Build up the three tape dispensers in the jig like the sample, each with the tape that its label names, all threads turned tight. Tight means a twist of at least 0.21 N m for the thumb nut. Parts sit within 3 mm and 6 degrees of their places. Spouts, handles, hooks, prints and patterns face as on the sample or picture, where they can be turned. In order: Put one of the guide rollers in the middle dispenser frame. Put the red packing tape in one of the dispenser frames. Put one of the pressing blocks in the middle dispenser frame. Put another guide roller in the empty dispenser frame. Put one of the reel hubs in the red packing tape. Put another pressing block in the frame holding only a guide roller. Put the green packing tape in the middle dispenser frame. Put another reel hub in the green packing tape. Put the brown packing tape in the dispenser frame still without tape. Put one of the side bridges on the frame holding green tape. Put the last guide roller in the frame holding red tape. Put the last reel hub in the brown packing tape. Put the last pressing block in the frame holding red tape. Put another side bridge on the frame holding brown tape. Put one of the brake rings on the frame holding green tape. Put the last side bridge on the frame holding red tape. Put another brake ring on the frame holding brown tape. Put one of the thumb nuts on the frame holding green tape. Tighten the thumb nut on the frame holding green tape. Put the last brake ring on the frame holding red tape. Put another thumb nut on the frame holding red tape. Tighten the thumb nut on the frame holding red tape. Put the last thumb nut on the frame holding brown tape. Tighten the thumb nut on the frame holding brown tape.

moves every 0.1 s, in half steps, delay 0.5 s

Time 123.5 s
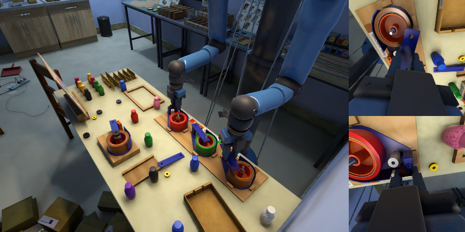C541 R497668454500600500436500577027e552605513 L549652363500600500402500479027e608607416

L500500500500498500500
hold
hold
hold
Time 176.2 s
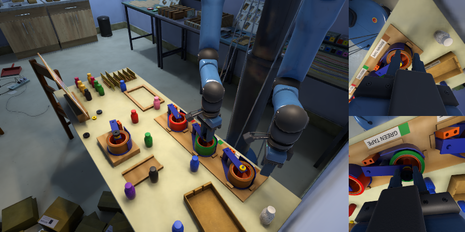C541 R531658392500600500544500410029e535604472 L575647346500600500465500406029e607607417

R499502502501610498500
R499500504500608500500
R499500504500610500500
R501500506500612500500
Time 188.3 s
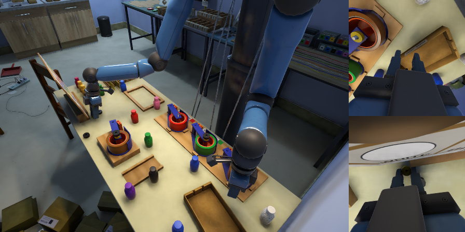C541 R390672442485598487436500577021e475609472 L546656331500600500465500406029e578615402

R605476489500466500500
R608488488498466499500
R610494487500468497500
R610498487501468498500
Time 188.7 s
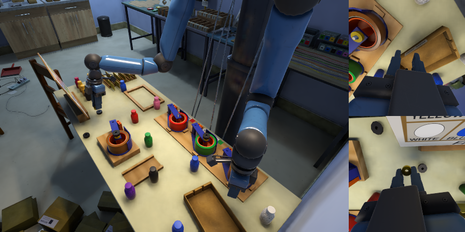C541 R400656441487598485423500564021e481611473 L546656331500600500465500406029e578615402

R611500488500468500500
R608502488498470499500
R608502488498470499500
R608502488500468497500
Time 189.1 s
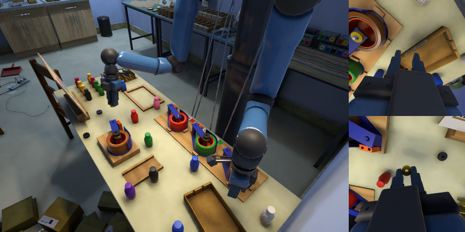C541 R420651439490598482411499545021e497615477 L546656331500600500465500406029e578615402

R608500488500468497500
R608500488498468499500
R610502490500468500500
R610502490500468500500
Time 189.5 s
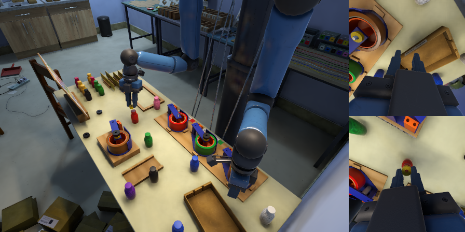C541 R447651436495598481402499520021e514615485 L546656331500600500465500406029e578615402

R607504490498466499500
R600504489500464497500
R586504491500466497500
R556506492500474497500
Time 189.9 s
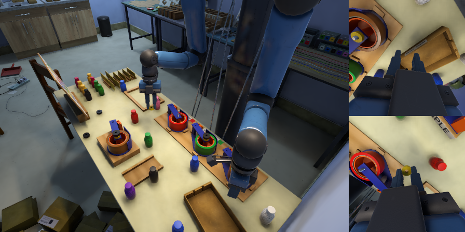C541 R471651433500598480400499496021e526612497 L546656331500600500465500406029e578615402

R529506496500482497500
R513504497498488499500
hold
R501500498500498500500
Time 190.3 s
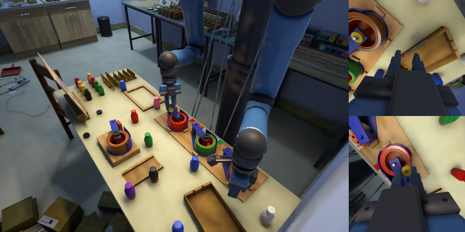C541 R491651431504598481404499473021e524608513 L546655331500600500465500406029e578615402

hold
hold
hold
R502508501
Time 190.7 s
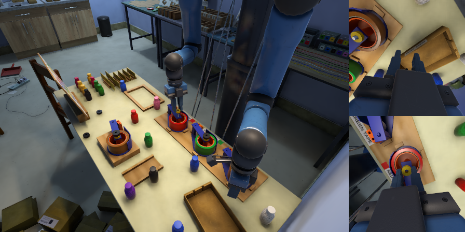C541 R500652430508598482409500459021e519608516 L546656331500600500465500406029e578615402

R500516503
R500518503
R500516500
R500518500
R500520500
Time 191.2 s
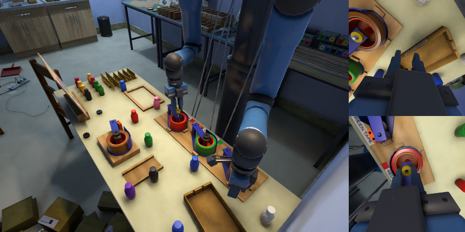C541 R500652430508598482409500458021e519608516 L546656331500600500465500406029e578615402

R500516500
R500512500
hold
R500502500
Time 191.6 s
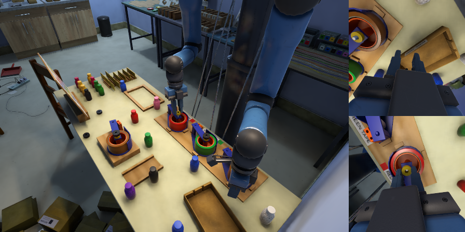C541 R500656431508598482409500458021e520607517 L546655331500600500465500406029e578615402

hold
hold
R500502500500500500510
R500502500500500500509
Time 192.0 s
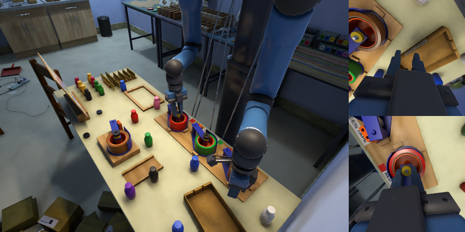C541 R500660430508598482409500458021e520607517 L546656331500600500465500406029e578615402

hold
hold
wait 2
R500490500
R500472500
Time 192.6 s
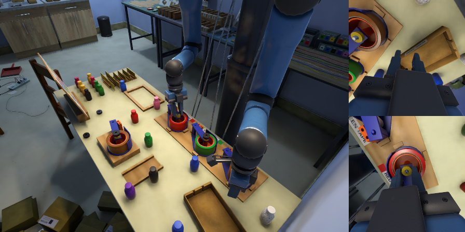C541 R500660430508598482409500458030e520607517 L546656331500600500465500406029e578615402

R500466500500504500500
R497476500500510500500
R491486498500518500513
R483492496500526500500
R474492494500532500500
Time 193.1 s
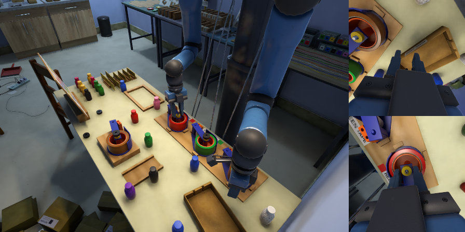C541 R500659430508598482409500458030e520607517 L546656331500600500465500406029e578615402

R467492493500536500500
R461494491500536500500
R455496491500536500500
R452496492500536500500
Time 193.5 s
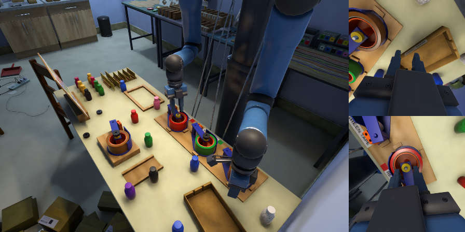C541 R499654430507598481407500463030e520608517 L546656331500600500465500406029e578615402

R452496492502536501500
R449498489502536501500
R446498489500536500500
R446498489500536500500
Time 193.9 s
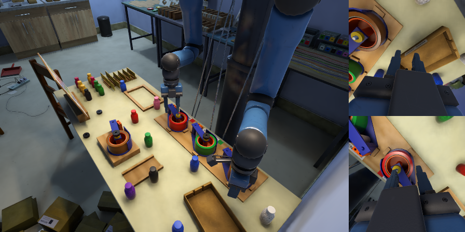C541 R492652429502598480400500491043e521609513 L546655331500600500465500406029e578615402

R446498489502536501500
R445498491503536500500
R444498490504536498500
R444498490504534498500
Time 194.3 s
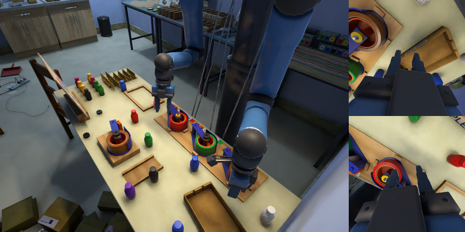C541 R481652427496598481402500519043e522611506 L546655331500600500465500406029e578615402

R444498490504534498500
R445498491505536497500
R445498491505536497500
R444500490504536495500
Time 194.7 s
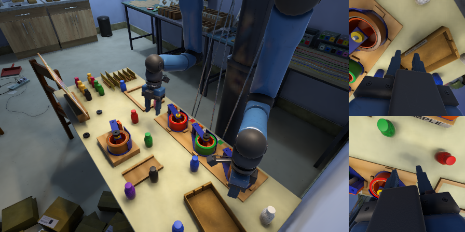C541 R469651424492598483411500545043e519613497 L546656331500600500465500406029e578615402

R444500490504534495500
R444500490504534495500
R445500491504536495500
R445500491504536495500
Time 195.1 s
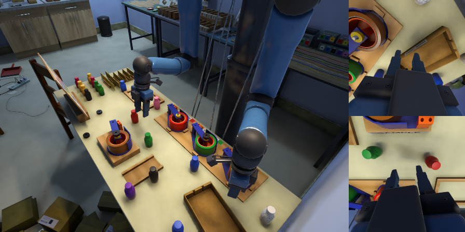C541 R458651422490599488424500565043e512615486 L546656331500600500465500406029e578615402

R445500488503534497500
R445500488501534496500
R446502489502536494500
R446502489502536494500
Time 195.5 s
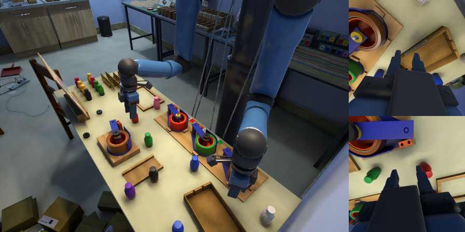C541 R444651420492600495447500585043e503615477 L546656331500600500465500406029e578615402

R446502489499534494500
R446504489498534496500
R446506489500536497500
R448506488500536500500
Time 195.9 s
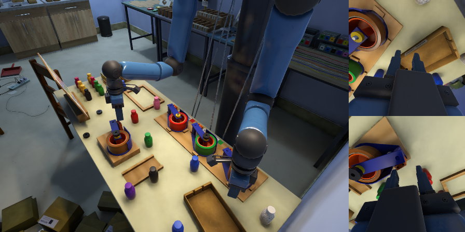C541 R431651417495600499472500596043e493613468 L546656331500600500465500406029e578615402

R448508488500536500500
R449510489500536500500
R451512490500536500500
R454514490499536502500
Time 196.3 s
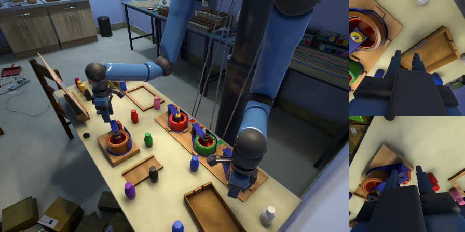C541 R419652415500600500499500600043e482610462 L546656331500600500465500406029e578615402

R454516490499536502500
R455518491500534500500
R460522492502534501500
R465528492500536503500
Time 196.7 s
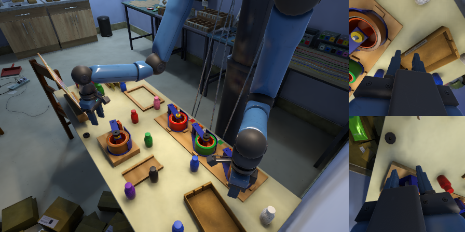C541 R408654412501600500527499596043e473605457 L546656331500600500465500406029e578615402

R472534493499536502500
R480532496499530502500
R488528498499522502500
R497520500500514500500
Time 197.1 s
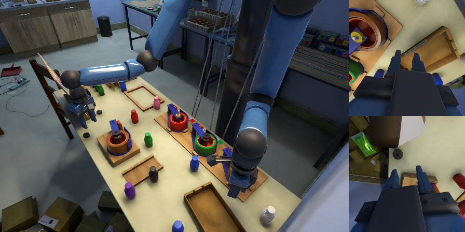C541 R397658410501600500552499585043e464599453 L546656331500600500465500406029e578615402

R500508500
hold
hold
R500516500
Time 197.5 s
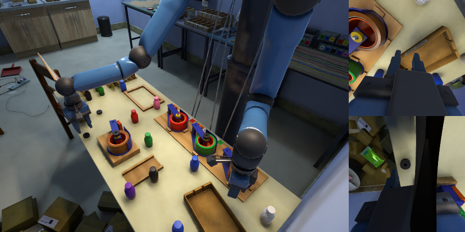C541 R391665409500600500573500569043e458594450 L546656331500600500465500406029e578615402

R498532499
R500538500
R500534500
R500520500
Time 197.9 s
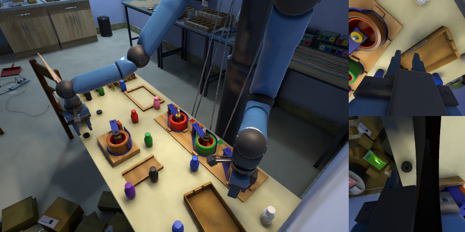C541 R390668409500600500577500564043e457593450 L546656331500600500465500406029e578615402

hold
hold
R500498500499500502460
R500500500500500500460
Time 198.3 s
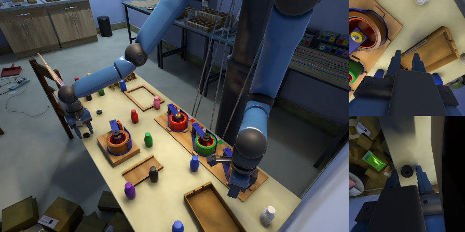C541 R390675409501600500577499564043e455591448 L546656331500600500465500406029e578615402

R500500500500500500460
R500500500500500500464
R502500501
hold
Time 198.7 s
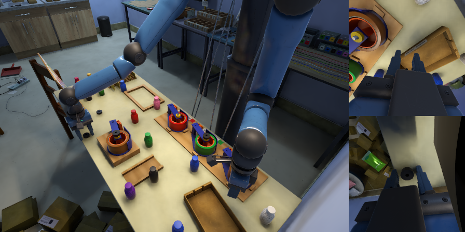C541 R390676409500600500577500564043e454590448 L546656331500600500465500406029e578615402

hold
hold
R500476500500498500500
R504450501500494500500
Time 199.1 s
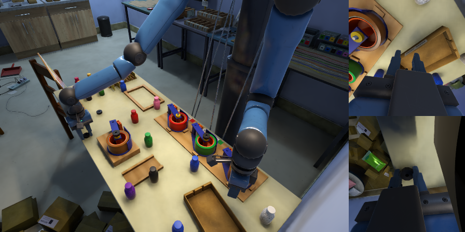C541 R390677409500600500577500564029e454590448 L546656331500600500465500406029e578615402

R520430504500488500500
R536420507500482500500
R561426511500476500500
R581438515501472498500
R594456518501470498500
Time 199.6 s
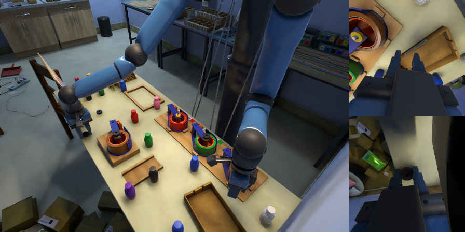C541 R390673409500600500576500565029e455591449 L546656331500600500465500406029e578615402

R601472519501470498500
R608486520501470498500
R608494520501470498500
R607498521501472498500
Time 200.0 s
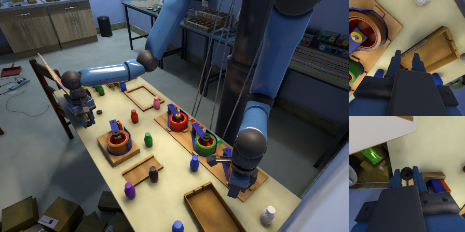C541 R398659410499600499567501574029e465600454 L546656331500600500465500406029e578615402

R607500521500472497500
R608502520500472497500
R608502520501472498500
R607500521501472498500
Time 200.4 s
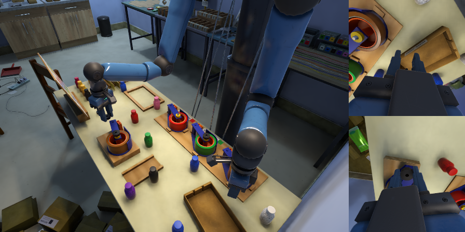C541 R422651415499600500547501588029e482610462 L546656331500600500465500406029e578615402

R607500521500474500500
R608502520500472500500
R608502520500472497500
R606502520500470497500
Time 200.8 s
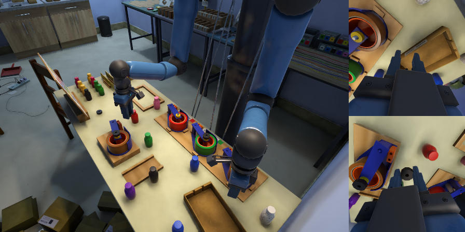C541 R446651419500600500527500596029e498615472 L546656331500600500465500406029e578615402

R606504520500470497500
R603504520501468498500
R597504518500466500500
R571506512498470499500
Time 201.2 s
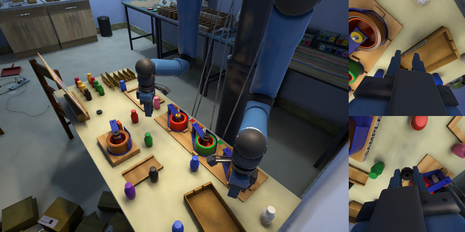C541 R467651423499600500509500600029e511615486 L546656331500600500465500406029e578615402

R540506508500476497500
R517504504501452498500
R506502499501416498500
R501502498500396500500
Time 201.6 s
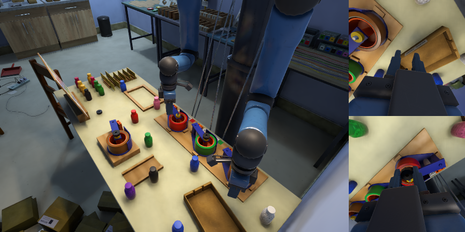C541 R492652428499600500482499598029e514613501 L546656331500600500465500406029e578615402

R500500500500392500500
R500498500500394500500
R500498500500394500500
R500500500500392500500
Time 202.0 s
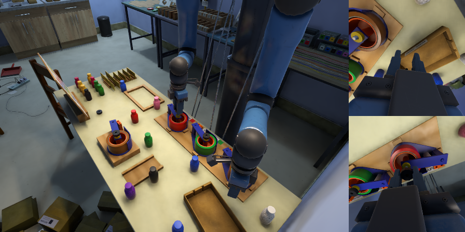C541 R500653430500600500459500591029e512612507 L546655331500600500465500406029e578615402

R500500500500392500500
R500500500500392500500
R500500500500392500500
R500500500500400500500
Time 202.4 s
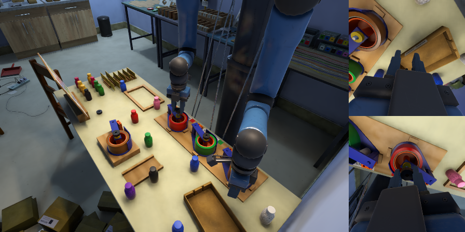C541 R500653429500600500403500524029e512612507 L546656331500600500465500406029e578615402

R500500500500412500500
R500500500500436500500
R500500500500462500500
R500498500500482500500
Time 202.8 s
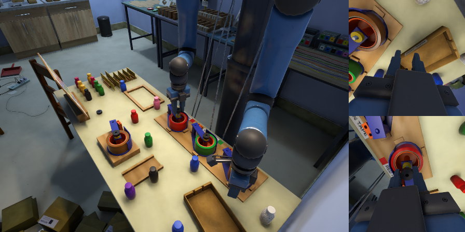C541 R500653429500600500417500444029e512612507 L546656331500600500465500406029e578615402

hold
hold
R500508500
R500518500
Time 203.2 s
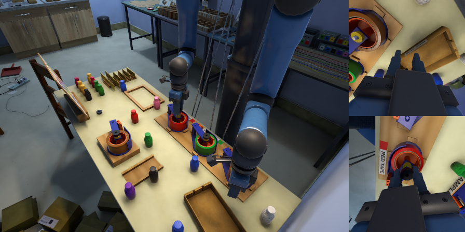C541 R500653429500600500461500408029e512612506 L546656331500600500465500406029e578615402

R500516500
R500512500
R500510500
R500508500
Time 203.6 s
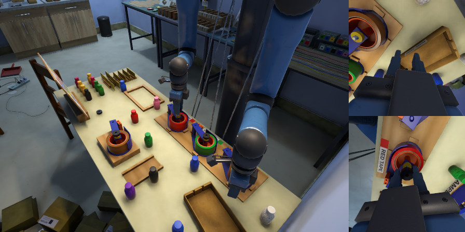C541 R500653429500600500465500406029e512612506 L546656331500600500465500406029e578615402

hold
R500502500
hold
hold
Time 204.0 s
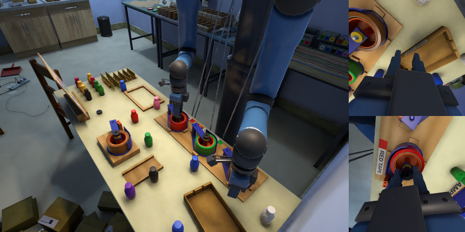C541 R500656429500600500465500406029e512612507 L546656331500600500465500406029e578615402

R500502500500542500500
R500502500500586500500
R500502500500602500500
R500502500500604500500
R500502500500604500500
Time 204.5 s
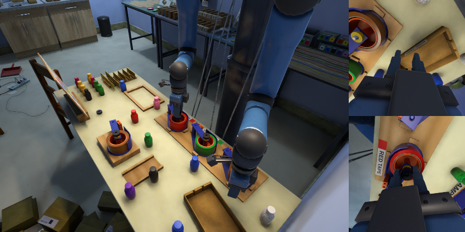C541 R500657429500600500465500406029e512612507 L546655331500600500465500406029e578615402

R500502500500604500500
R500502500500602500500
R500502500500602500500
R500502500500604500500
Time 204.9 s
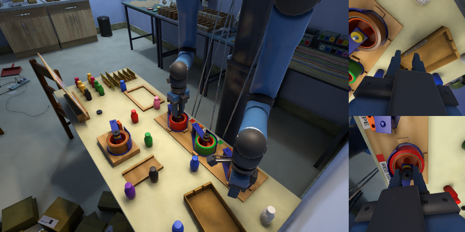C541 R500657429500600500418500443029e512612507 L546656331500600500465500406029e578615402

R500502500500604500500
R500502500500604500500
R500502500500604500500
R500502500500602500500
